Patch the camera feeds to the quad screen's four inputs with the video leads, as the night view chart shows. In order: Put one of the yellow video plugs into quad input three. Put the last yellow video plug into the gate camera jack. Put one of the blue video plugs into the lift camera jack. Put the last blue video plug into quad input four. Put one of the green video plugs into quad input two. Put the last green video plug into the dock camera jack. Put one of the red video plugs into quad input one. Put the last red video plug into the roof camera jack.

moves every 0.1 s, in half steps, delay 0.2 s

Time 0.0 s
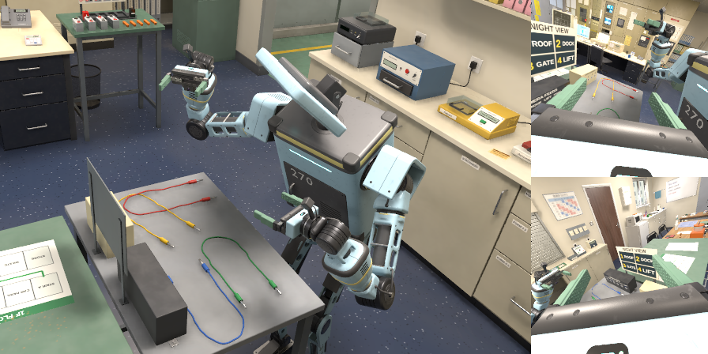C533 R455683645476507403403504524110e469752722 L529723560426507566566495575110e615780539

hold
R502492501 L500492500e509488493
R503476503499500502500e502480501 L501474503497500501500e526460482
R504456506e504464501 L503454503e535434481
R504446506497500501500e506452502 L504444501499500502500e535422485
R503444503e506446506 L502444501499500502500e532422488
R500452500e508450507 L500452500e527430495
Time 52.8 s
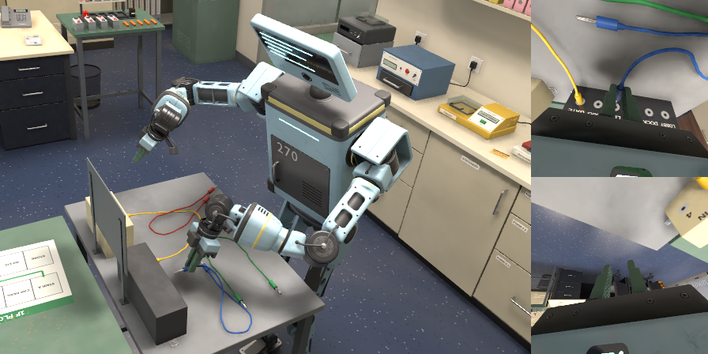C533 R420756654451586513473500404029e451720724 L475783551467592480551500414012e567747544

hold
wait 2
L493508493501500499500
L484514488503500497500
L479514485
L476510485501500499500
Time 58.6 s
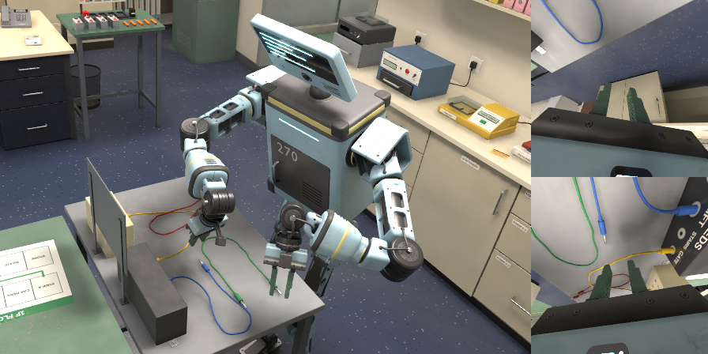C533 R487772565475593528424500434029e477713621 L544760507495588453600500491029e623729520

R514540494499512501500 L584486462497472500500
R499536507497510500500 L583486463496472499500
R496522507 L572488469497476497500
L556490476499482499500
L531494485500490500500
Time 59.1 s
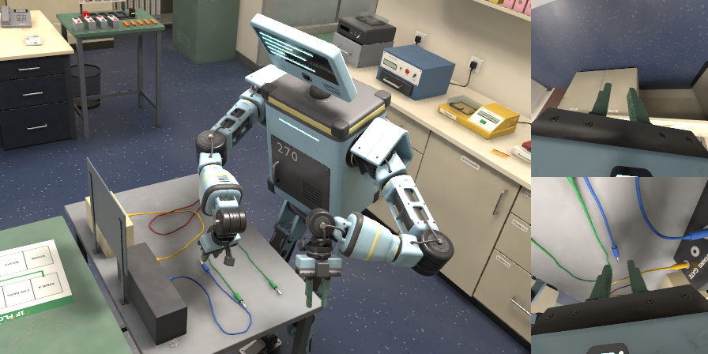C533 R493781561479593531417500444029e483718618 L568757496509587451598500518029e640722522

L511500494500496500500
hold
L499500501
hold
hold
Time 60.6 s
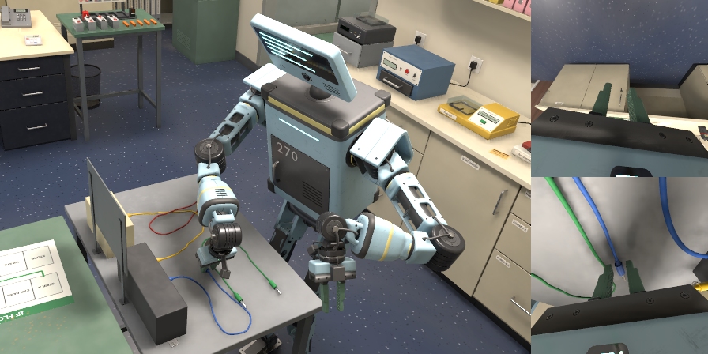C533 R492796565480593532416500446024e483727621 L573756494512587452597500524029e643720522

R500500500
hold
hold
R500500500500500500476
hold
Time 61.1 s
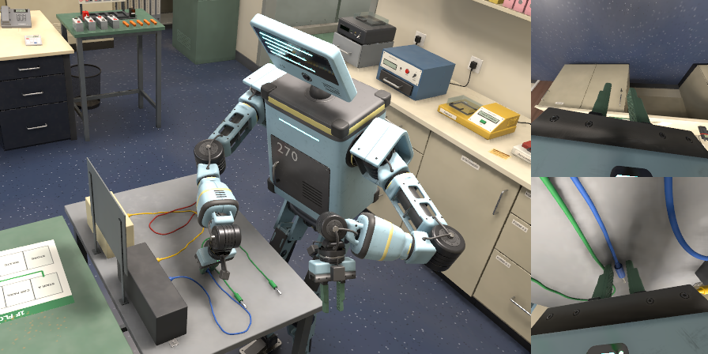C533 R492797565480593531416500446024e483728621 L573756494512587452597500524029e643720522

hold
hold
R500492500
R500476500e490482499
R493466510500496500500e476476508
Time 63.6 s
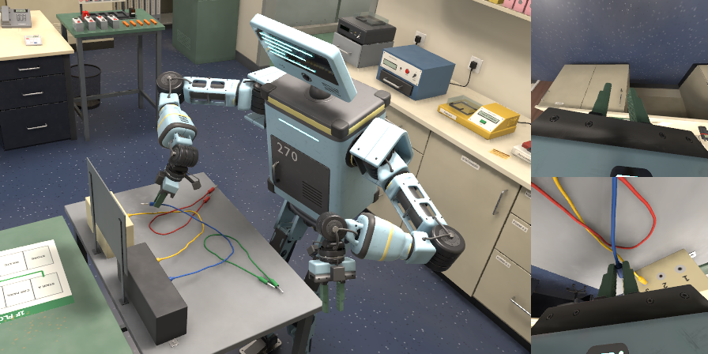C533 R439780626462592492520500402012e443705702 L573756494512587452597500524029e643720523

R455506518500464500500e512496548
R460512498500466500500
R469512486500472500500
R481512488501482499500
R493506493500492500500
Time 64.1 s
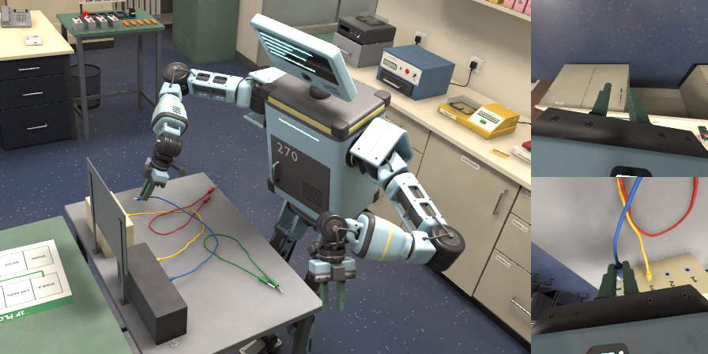C533 R428782629465592480550500413012e445704714 L573756494512587452597500524029e643720522

hold
hold
hold
hold
R493508493500498500500
R484514485500496503500
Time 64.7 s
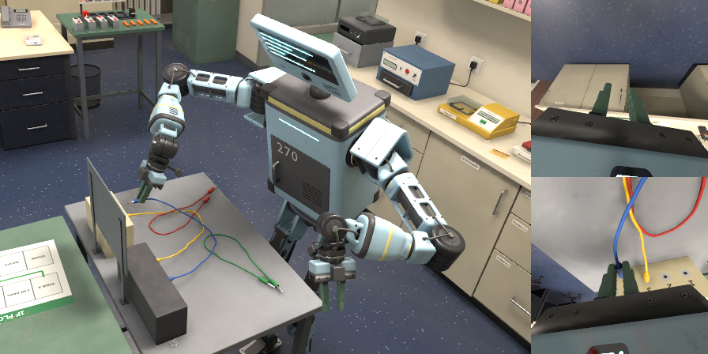C533 R427783629466591478553500415012e445704713 L573756494512587452597500524029e643720522

R478516479
R476512479499498501500
R476506482499498501500
R477500483
R480498486
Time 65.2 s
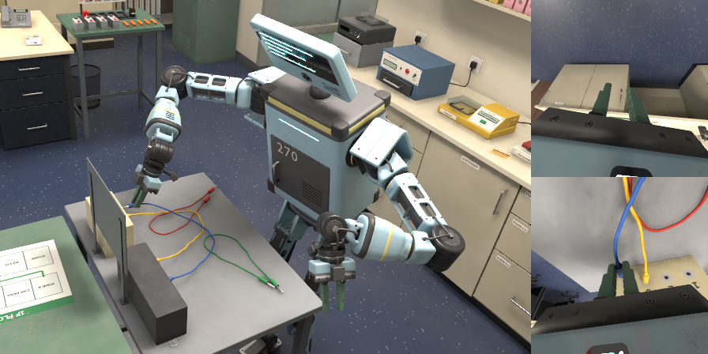C533 R422786624465591477555500416012e444706708 L573756494512587452597500524029e643720522

R484500490
R490500493
hold
hold
R493498496
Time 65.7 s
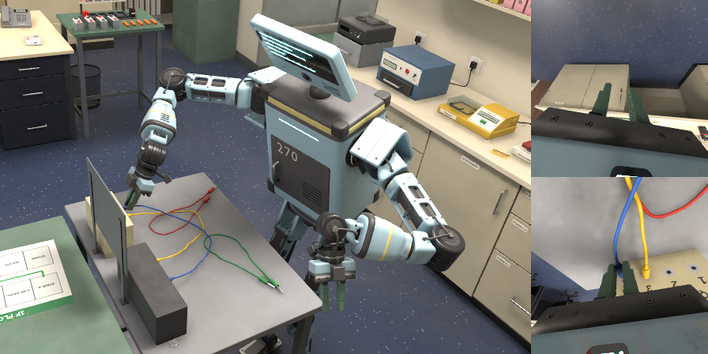C533 R418786621465591477555500416012e443706706 L573756494512587452597500524029e643720522

R487498493
R483500489
R480500486
R477500486
R471498484e497494483
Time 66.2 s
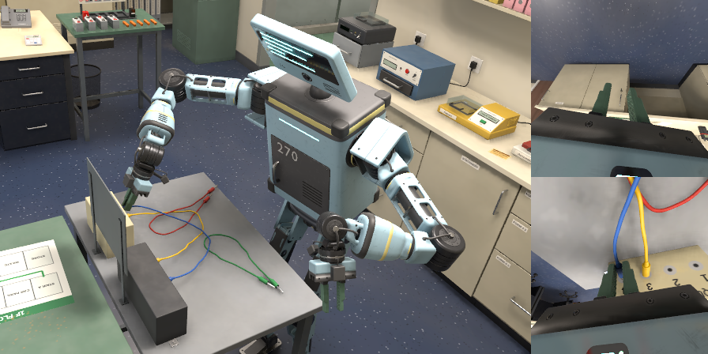C533 R416786620466591478555500416012e443706704 L573756494512587452597500524029e643720522

R469498481
R474498484
R479498488
hold
hold
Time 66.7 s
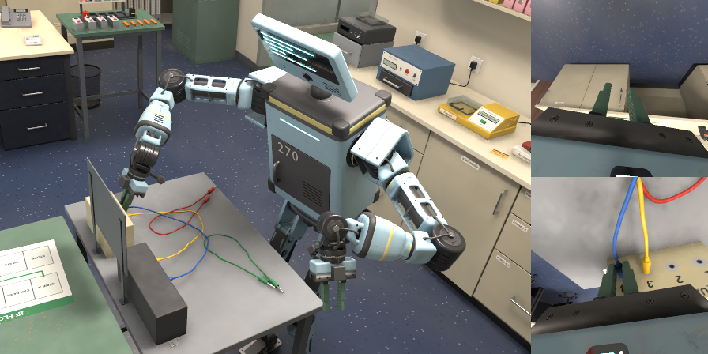C533 R414786619467592478555500416012e442705701 L574756494512587452597500524029e643720522

R490498493
R499498499
R500500500
hold
hold
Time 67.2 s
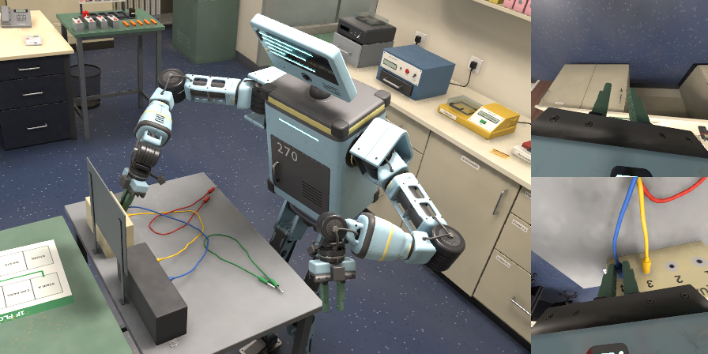C533 R414786619465591477555500416012e442705702 L573756494512587452597500524029e643720522

hold
hold
R500500500500500500514
hold
hold
hold
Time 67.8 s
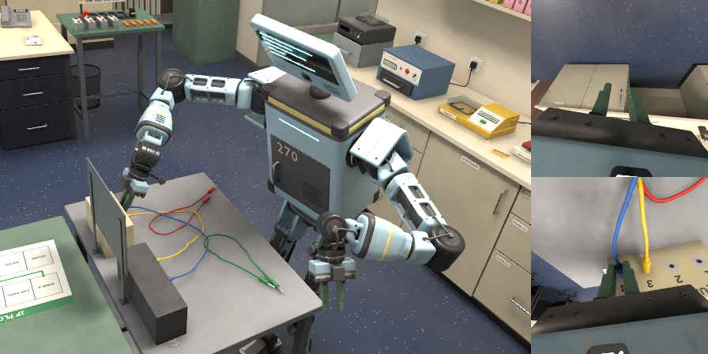C533 R414786619465591477555500416026e443705703 L573756494512587452597500524029e643720522

R504490501
R509474505
R516458507
R524450507500498500500
R532452498500490500500
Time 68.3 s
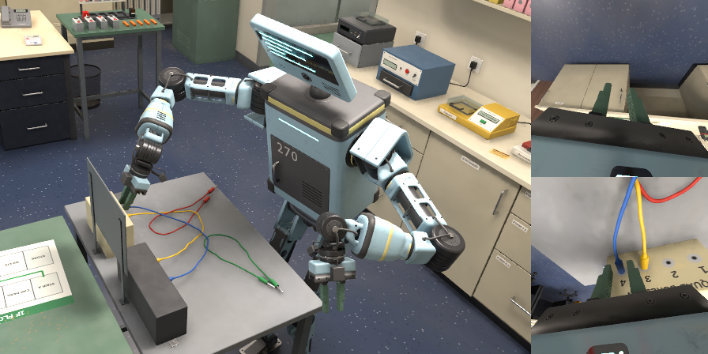C533 R416781620465591477555500416026e443704705 L573756494512587452597500524029e643720522

R544464486500482500500
R555476475499474501500e500486500
R564486468499466501500e498488493
R569488463500464500500e497492489
R569490463500464500500e497496483
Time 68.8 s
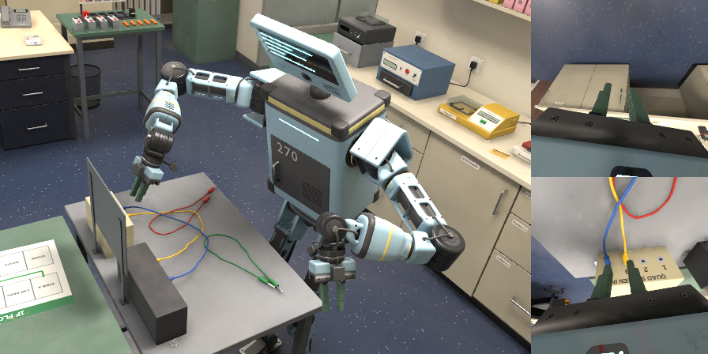C533 R429771615469590469571500429026e443700707 L573756494512587452597500524029e643720522

R569490461497462500500e497496480
R570492462497462500500e497496477
R571492463499464501500
R570488462499464501500
R570490462499464499503
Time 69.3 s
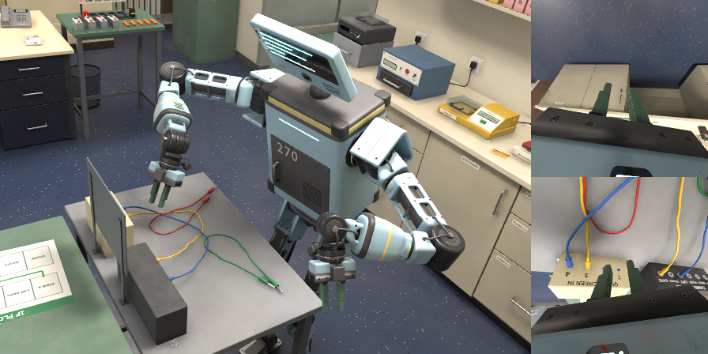C533 R448769606481589459591500458026e442699701 L573756494512587452597500524029e643720523

R569490463499462499500
R570490465499462499500e496490463
R570490465497464500500e498488459
R570490465497464500500e499490458
R570488465497464500500
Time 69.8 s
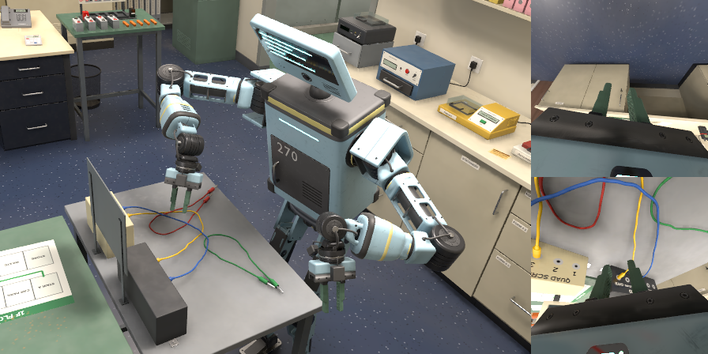C533 R468766596496588453600500492029e441697691 L573756494512587452597500524029e643720522

R572490466499464499500
R572492466499462499500
R572490466499462499500
R572490466499464499500e509490445
R569490466499464499500e512488442
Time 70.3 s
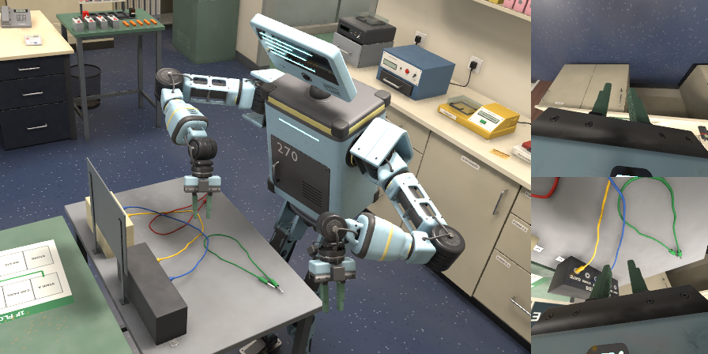C533 R488763587513587453596500527029e442696678 L573756494512587452597500524029e643720522

R569490466499464499500
R565492471499466499500
R553492476499472499500
R537494485500482500500
R517498494500492500500
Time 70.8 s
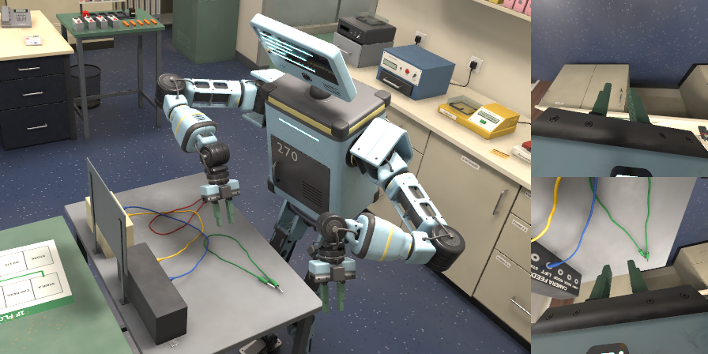C533 R506760579528586458583500556029e446694663 L573756494512587452597500524029e643720522

hold
hold
hold
hold
B500500505
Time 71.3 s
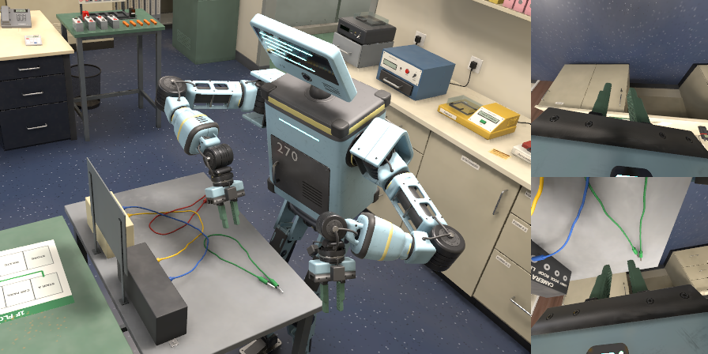C533 R508760578530586459581500559029e446694661 L573756494512587452597500524029e643720523

B500500519
B500500537
B500500550
B500500554
B500500549
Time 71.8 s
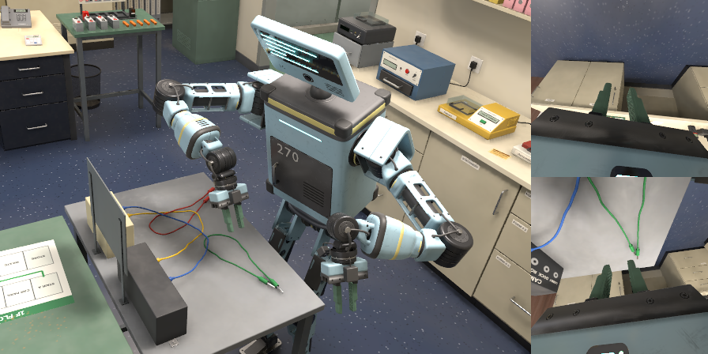C533 R515760572534586463575500567029e445694649 L588756494517587453594500534029e655720530

B500500535
B500500516
hold
hold
hold
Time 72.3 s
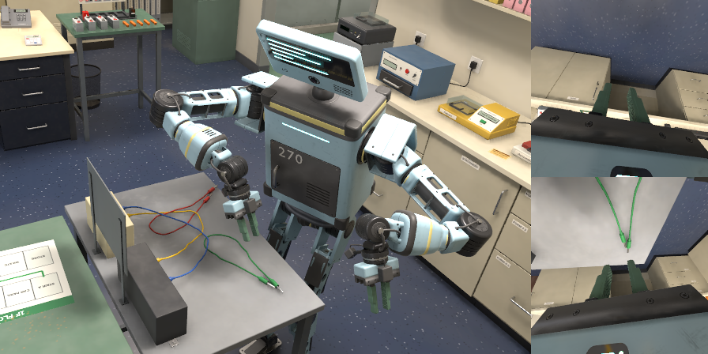C533 R524760566538586467567500574029e446694635 L605756497521587455590500544029e667720540

hold
hold
R503522498
R505546494
R509564492
R512568489
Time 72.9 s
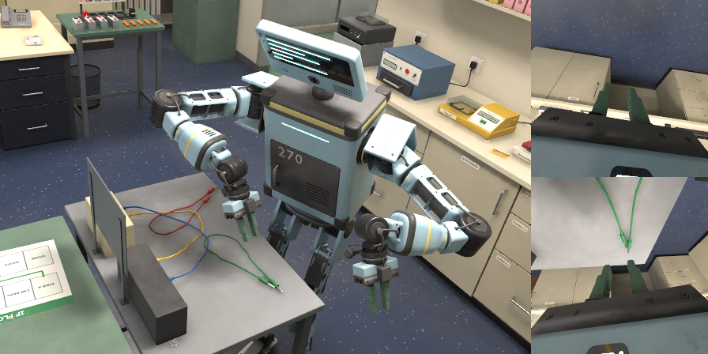C533 R524763566538586466567500574029e447697634 L605756497522587455590500544029e667720539

R514564488499500503500e516534474
R515556487e519528475
R514544485e517526479
R512532489
R507518495
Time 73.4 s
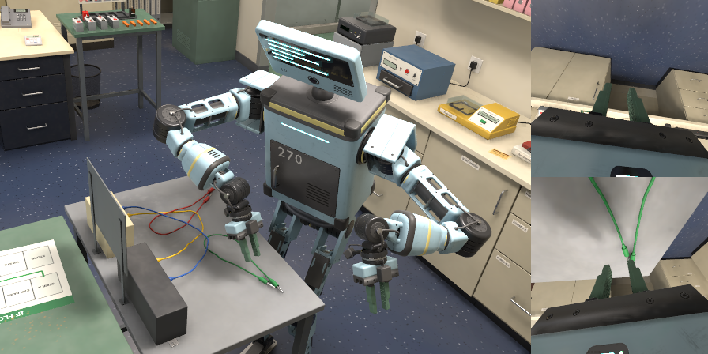C533 R528780563537587466567500574029e451707627 L605756497521587455590500544029e667720539

hold
hold
R500500500
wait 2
R512516497500496500497
R523532494500492500494
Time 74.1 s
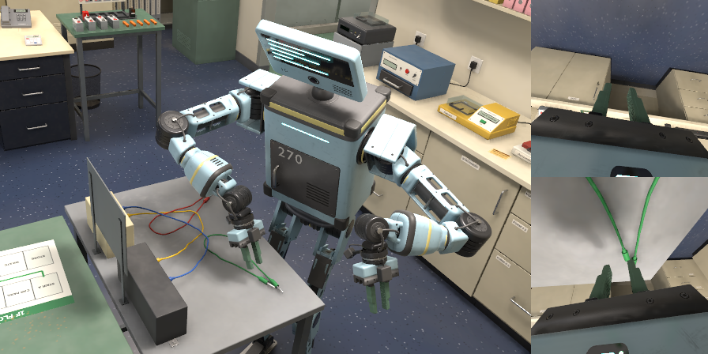C533 R529783562537587466567500574029e452709626 L605756497522587455590500544029e667720539

R529542492500492500500
R528542491500494500500
R523538491500496500500
R515528490500498500500
R510522493
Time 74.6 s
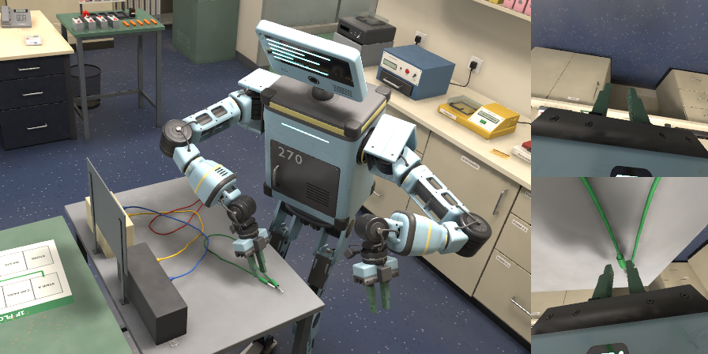C533 R536792560539587468563500578023e458716621 L605756497522587455590500544029e667720539

R508518494
R505512497
hold
hold
hold
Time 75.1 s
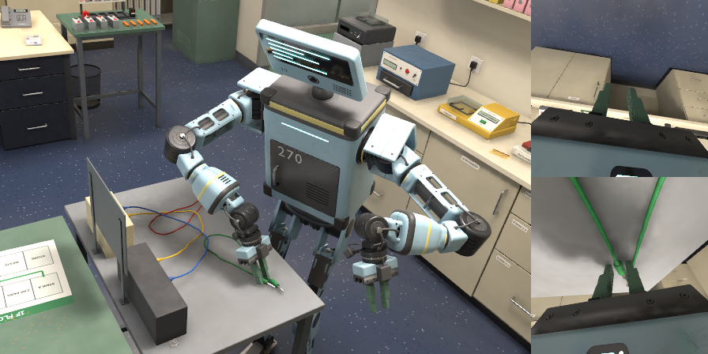C533 R537795559539586469563500578023e459718620 L604756497522587455590500544029e667720539

hold
R505506497
R505502497498500501477e504496495
hold
hold
hold
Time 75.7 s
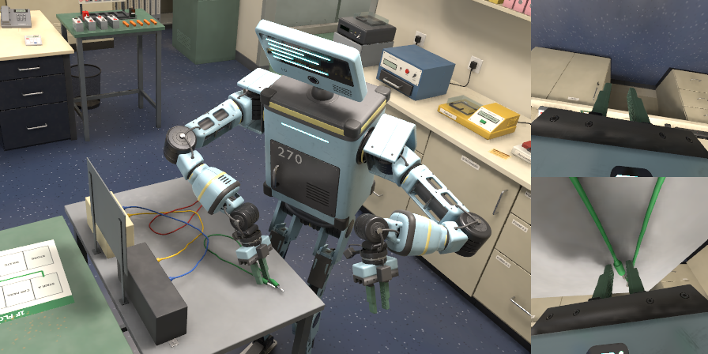C533 R538795559539587469562500578013e460717619 L605756497522587455590500544029e667720539

R499498498 L498500501500502500500
R497486499 L492500503500510500500
R494470502500504500500 L486500505500520500500
R482464510500510500500 L480500509500530500500
R469466519499516498500 L475500510500534500500
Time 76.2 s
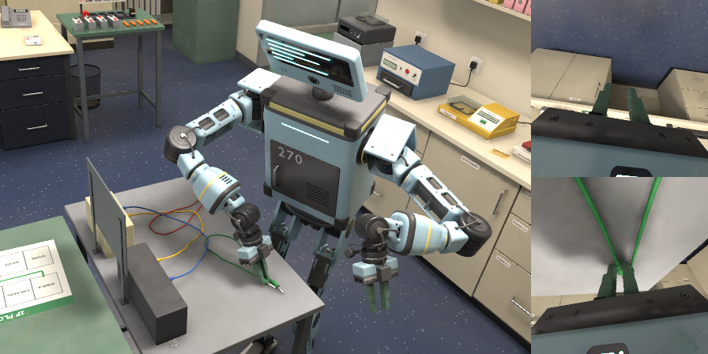C533 R538793558539587468563500578012e459715620 L603756497519587454592500539029e668720540

R451476528499526498500 L472500512500536500500
R439486534500534500500 L472500512500538500500
R432492539500538500500e458502560 L472500512499538498500
R431494540500538500500e461502563 L473500511499538498500
R429496541500538500500e463506566 L475500512500538500500
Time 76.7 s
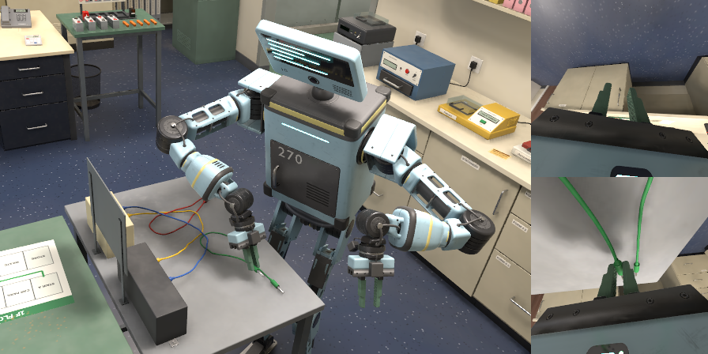C533 R525787565531586460579500561012e448714633 L596756500503587450600500506029e671718541

R431494540500538500500e467506569 L473502514500536500500
R431494540500538500500e471504568 L473500514500536500500
R429492541500538500500e474502569 L473500514500538500500
R430494543500536500500e477502569 L473502514500538500500
R429494541500536500500e481500568 L473500514500538500500
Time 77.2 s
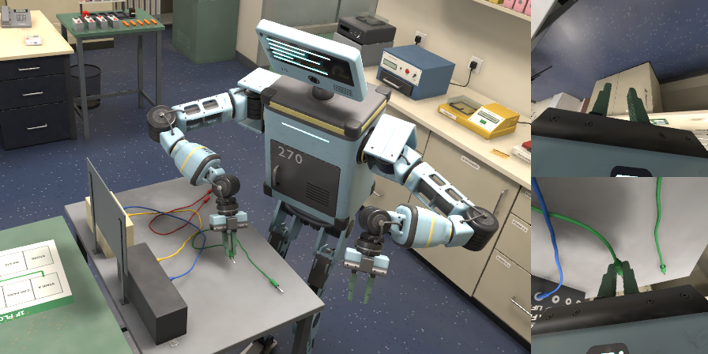C533 R505785576515587452596500529012e439715652 L589756504486587452596500471029e673716543

R429494541500538500500e485498566 L473498514500536500500
R429494541498538501500e488496564 L474500515500536500500
R430492543498538501500 L474500515500538500500
R430492543500538500500 L474500515500538500500
R428494544500538500500 L474500515500536500500
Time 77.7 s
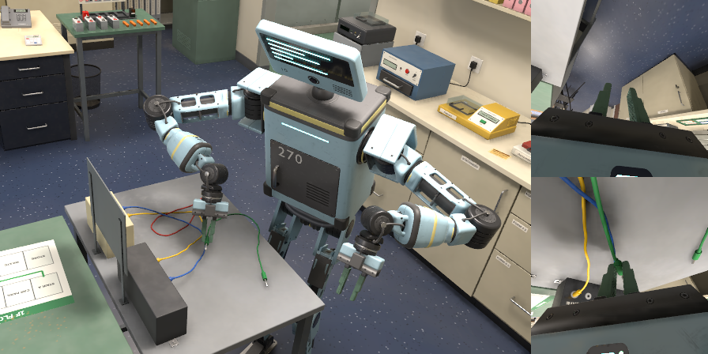C533 R485783587497586450600500494012e435714671 L582756508470587460579500439029e674716544

R428494544500538500500 L474500515500536500500
R428492544500538500500 L474500515500538500500
R430492543500536500500e503486551 L476500514500538500500
R431494545500538500500e504484548 L475500517500538500500
R429494546501538502500 L475502517500536500500
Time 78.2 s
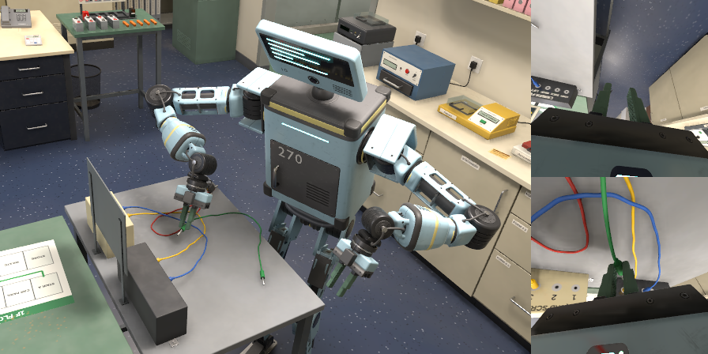C533 R465781599480587454591500458012e435712688 L575756512458587474552500415029e673716543

R432494542501538502500 L475502517500536500500
R434498535500538500500 L477500516500536500500
R439504520498538501500 L480500514500532500500
R447510504498536501500 L485500510500524500500
R459512494501530502500 L492500506500514500500
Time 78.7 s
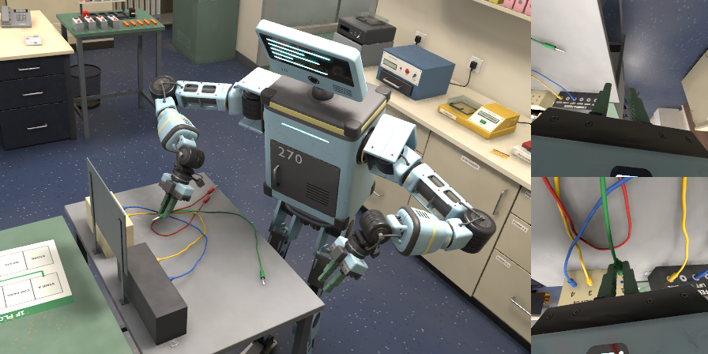C533 R446780609465587465570500429012e437710697 L568756517451587490520500402029e669719540

R470512489501524502500
R484506491500514500500
R496502498
hold
hold
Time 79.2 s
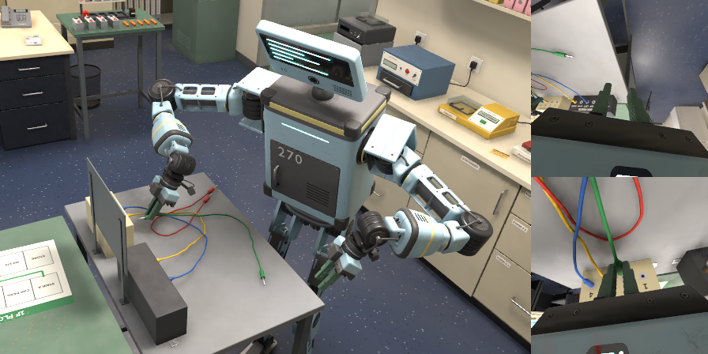C533 R438783608458587474553500415012e436712692 L566756518450587494511500401029e668720540

hold
R492508496501498497500
R482514491502496496500
R475514488502498496500
R475510485502498496500e498494487
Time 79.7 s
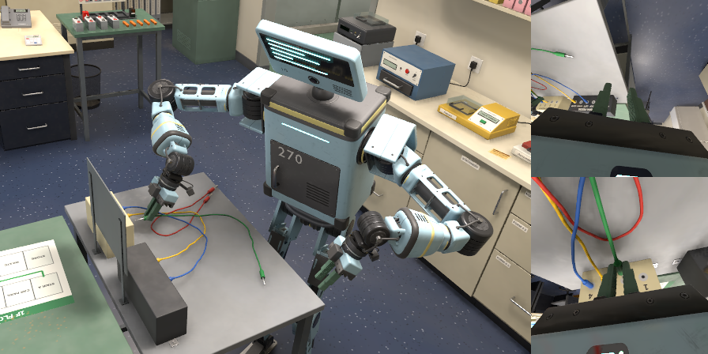C533 R436785607459588474554500416012e436712691 L567756518450587494511500401029e668720540

R477504487
R478500486
R482502488
R483498490
hold
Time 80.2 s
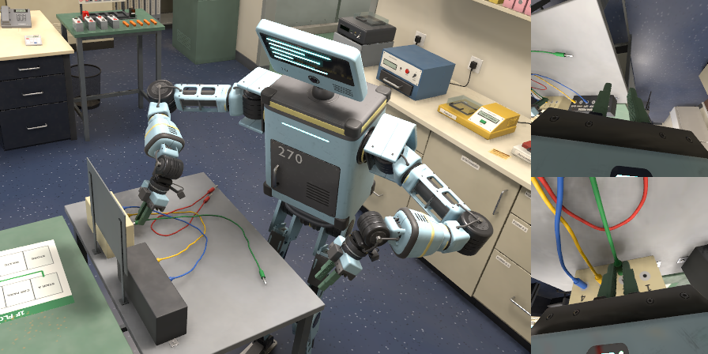C533 R430786603461589475555500416012e435711689 L567756518450587494511500401029e668719540

L500500500
hold
hold
R494500495
R487500492
R483500490
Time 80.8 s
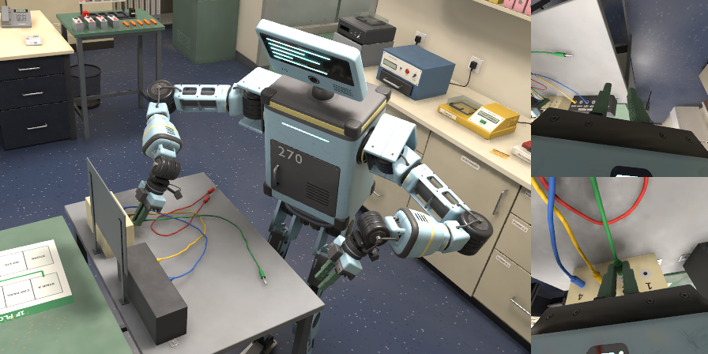C533 R429786602461589475555500416012e435711688 L566756518450587494511500401029e668719540

R481500486
R481500486
R475500485
R474500484
R477500484
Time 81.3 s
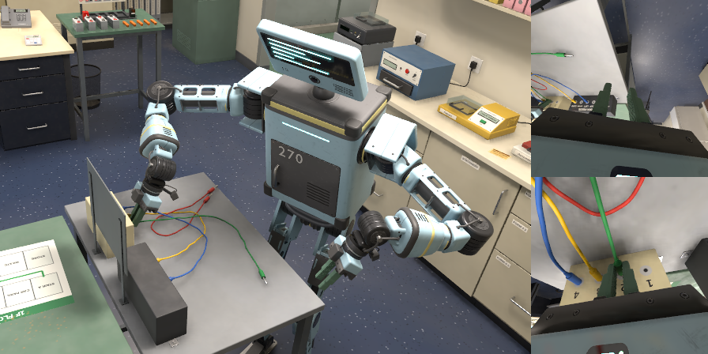C533 R425786600462589475555500416012e435711686 L567756518450587494511500401029e668719540

R482500488
hold
hold
R491500494
R500500500
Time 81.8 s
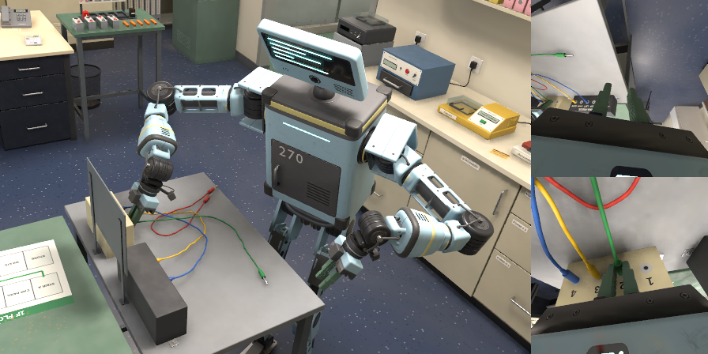C533 R424786599462589475555500416012e435711685 L567756518450586494511500401029e668719540

R503500501
hold
hold
R502500499500500500514
hold
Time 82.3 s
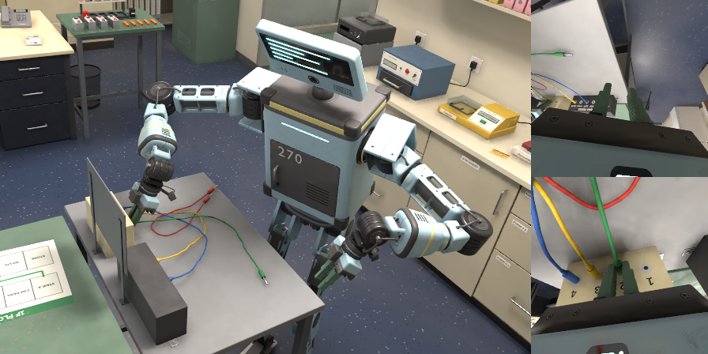C533 R424786599461589474555500416012e435711686 L566756518450587494511500401029e668719540

hold
hold
R499498503 L501500502500502500500
R506482505 L505502507502510499500
R514464507 L510502510501520497500
R524454508500498500500 L516502516499528496500
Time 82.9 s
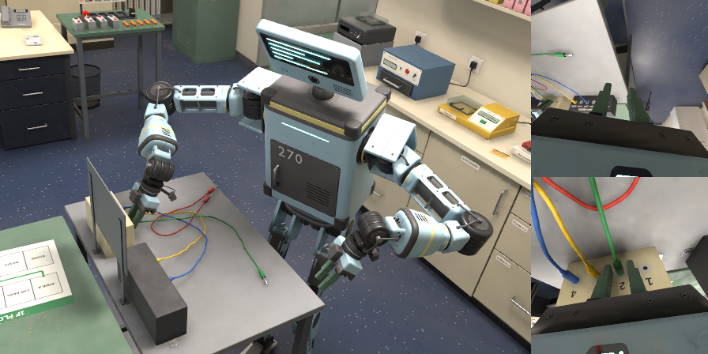C533 R425785599462589475555500416026e435711687 L567756518450587495510500400029e668719540

R535452505500494500500e499480513 L518504519499534496500
R555464496500486500500e498484501 L518504519499536496500
R578478483500476500500e498494487 L519504521499538496500
R593490473500468500500e498504475 L519502521499538496500
R601498467500466500500e497506461 L521504520499536496500
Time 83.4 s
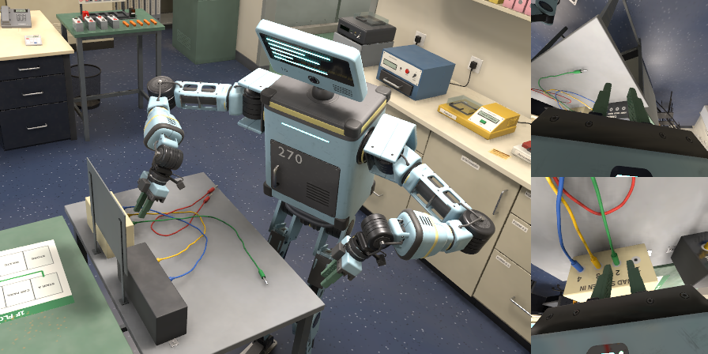C533 R436774600463588471561500421026e435707688 L571757523454588509480500402029e670718541

R606502467500464500500e498508451 L521504520498536497500
R607502468498462501500e499508445 L520504518497536495500
R608504470500462500500e502512438 L519506521498536494500
R608500467500464500500e504512432 L519502521498538497500
R607500466500464500500e510510426 L520502518498538497500
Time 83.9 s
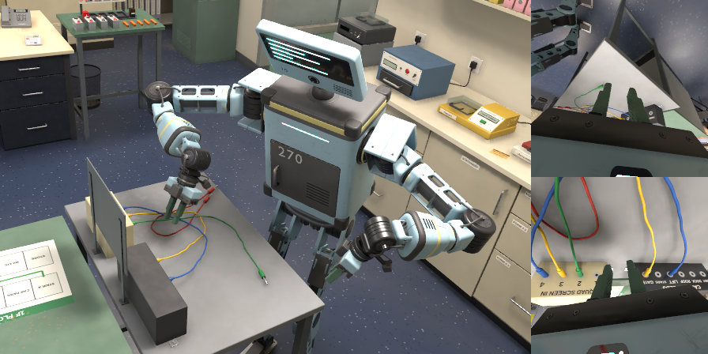C533 R465774592474588460584500446026e434710675 L577758529464590523448500415029e669719540

R607502468500464500503e513512423 L521506517497536495500
R607502468500462500500e516512421 L521504517497536495500
R608502470500462500500e523512417 L521504520496536498500
R608500470497464499500e529510418 L520504518496536498500
R608500470499464498500e535508416 L521504517496538498500
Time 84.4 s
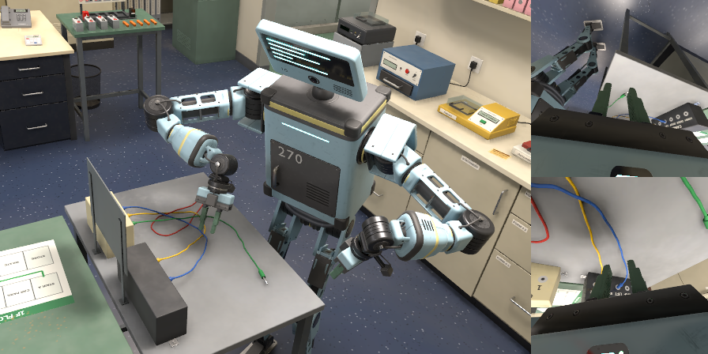C533 R494774584489588453598501479029e439713652 L582759534476592531421500439029e669718540

R608504470500462500500e540508417 L521504517496538498500
R603506471500462500500e545510424 L520504515496534498500
R586514470500464500500e540510441 L516502513496530498500
R566526472499464498500e531512460 L513502513497524499500
R539534476499468498500 L507500507499514498500
